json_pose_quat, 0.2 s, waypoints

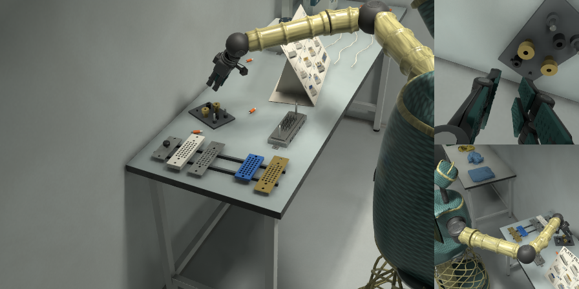R 924 -419 142, 52 -15 -84, 9 99 -12, 27. Base. Camera 13 1145 1140, 41 -70 -58, -88 -47 -5
{"arm": {"position": [0.924, -0.419, 0.142], "rotation": [0.273, 0.027, 0.959, -0.071], "gripper": 0.027}, "base": [0.000, 0.000, 0.000]}

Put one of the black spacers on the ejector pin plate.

{"arm": {"position": [0.946, -0.420, 0.127], "rotation": [0.285, 0.095, 0.952, -0.057]}}
